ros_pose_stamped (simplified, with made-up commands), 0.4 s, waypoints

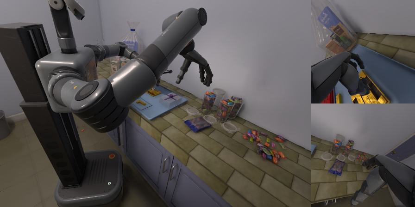R 566 -205 1119, 1 0 -100, 100 0 1, 96, tips 17 -11 123, 29 104 124, 6 105 125, -18 105 121. L 542 393 815, -1 0 -100, 26 -96 -1, 16, tips 17 -24 107, 26 -68 109, 6 -44 74, -13 -40 66. Base. Camera 304 -714 1345, 19 82 -54, 98 -17 8
right_pose: {position: {x: 0.5664, y: -0.2049, z: 1.1191}, orientation: {x: 0.707, y: 0.707, z: 0.003, w: 0.002}}
right_gripper: {position: 0.0960}
right_thumb: {thumb_x: 0.0169, thumb_y: -0.0110, thumb_z: 0.1225}
right_index: {index_x: 0.0289, index_y: 0.1041, index_z: 0.1241}
right_middle: {middle_x: 0.0056, middle_y: 0.1048, middle_z: 0.1246}
right_ring: {ring_x: -0.0178, ring_y: 0.1047, ring_z: 0.1211}
left_pose: {position: {x: 0.5421, y: 0.3935, z: 0.8147}, orientation: {x: -0.991, y: -0.133, z: 0.006, w: 0.003}}
left_gripper: {position: 0.0156}
left_thumb: {thumb_x: 0.0171, thumb_y: -0.0239, thumb_z: 0.1073}
left_index: {index_x: 0.0259, index_y: -0.0680, index_z: 0.1090}
left_middle: {middle_x: 0.0056, middle_y: -0.0439, middle_z: 0.0744}
left_ring: {ring_x: -0.0131, ring_y: -0.0404, ring_z: 0.0665}
base: {forward: 0.0000, left: 0.0000, turn_left: 0.000}

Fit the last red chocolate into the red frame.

right_pose: {position: {x: 0.5661, y: -0.2047, z: 1.1194}, orientation: {x: 0.707, y: 0.707, z: 0.004, w: 0.002}}
right_thumb: {thumb_x: 0.0170, thumb_y: -0.0113, thumb_z: 0.1233}
right_index: {index_x: 0.0289, index_y: 0.1040, index_z: 0.1242}
right_middle: {middle_x: 0.0056, middle_y: 0.1043, middle_z: 0.1251}
right_ring: {ring_x: -0.0180, ring_y: 0.1048, ring_z: 0.1211}
left_pose: {position: {x: 0.5760, y: 0.3691, z: 0.8144}, orientation: {x: -0.989, y: 0.148, z: 0.008, w: 0.002}}
left_gripper: {position: 0.0124}
left_thumb: {thumb_x: 0.0172, thumb_y: -0.0260, thumb_z: 0.1073}
left_index: {index_x: 0.0258, index_y: -0.0636, index_z: 0.1080}
left_middle: {middle_x: 0.0056, middle_y: -0.0441, middle_z: 0.0743}
left_ring: {ring_x: -0.0131, ring_y: -0.0404, ring_z: 0.0655}
base: {forward: 0.0001, left: 0.0000, turn_left: 0.000}
